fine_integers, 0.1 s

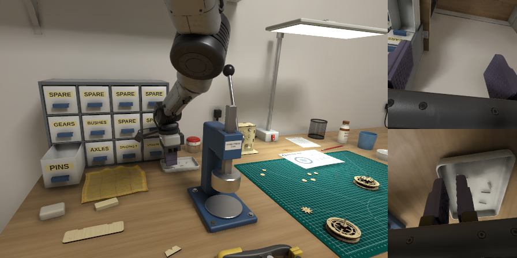R 544 -412 41, 0 -6 -100, 100 1 0, 14. L 496 84 397, 0 0 -100, 0 100 0, 94. Base. Camera -130 -267 351, 91 -31 -27, -31 -95 3
54397,-41201,4065,21822,22047,-697,1364,49605,8388,39705,-14,31410,-4,9400,0,0,0

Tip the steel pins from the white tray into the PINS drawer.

53086,-41276,3769,21836,21376,-1381,1365,49607,8397,39704,-15,31408,4,9400,0,-16,0
